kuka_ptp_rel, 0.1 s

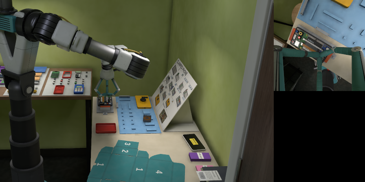R joints 54 53 -72 109 -118 73 15, 468 -154 874, 18 13 -97, -75 -62 -23, 0, tips 0 -6 166, 5 4 167, -5 4 167. Torso joints 461. Base. Camera -912 -1261 1677, 77 50 -39, 56 -82 4

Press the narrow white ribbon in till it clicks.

PTP_REL {A1 -0.66, A2 -0.26, A3 -0.27, A4 -0.82, A5 -0.58, A6 -0.88, A7 -0.30}
